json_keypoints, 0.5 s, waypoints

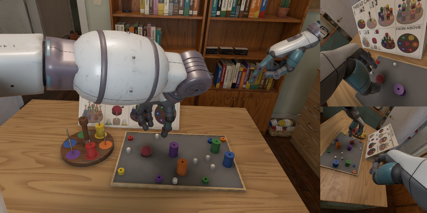R 802 -261 251, 0 0 -100, 39 92 0, 0, tips 44 96 117, 40 136 150, 8 50 80. L 734 150 126, 0 1 -100, -70 -71 -1, 46, tips 21 -25 153, 34 -91 154, 9 -91 155. Camera 181 204 530, 86 -10 -50, -10 -99 3
{"right": {"points": [801.7, -260.6, 371.4, 798.2, -269.8, 251.4, 806.0, -251.4, 251.4], "thumb": [44.0, 95.6, 117.3], "index": [40.1, 135.8, 149.8], "middle": [7.5, 50.1, 80.1]}, "left": {"points": [733.5, 149.0, 246.2, 710.4, 126.7, 126.0, 757.0, 173.6, 126.5], "thumb": [20.9, -24.8, 153.4], "index": [34.0, -91.4, 154.5], "middle": [8.8, -91.1, 154.9]}}

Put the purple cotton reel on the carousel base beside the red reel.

{"right": {"points": [801.6, -261.0, 371.2, 798.1, -270.1, 251.2, 806.0, -251.7, 251.2], "thumb": [43.9, 95.6, 117.3], "index": [40.4, 135.6, 149.4], "middle": [7.5, 49.5, 80.4]}, "left": {"points": [731.6, 86.7, 209.3, 705.0, 68.8, 89.0, 760.1, 104.7, 89.5], "thumb": [21.1, -24.5, 153.4], "index": [34.0, -91.4, 154.4]}}
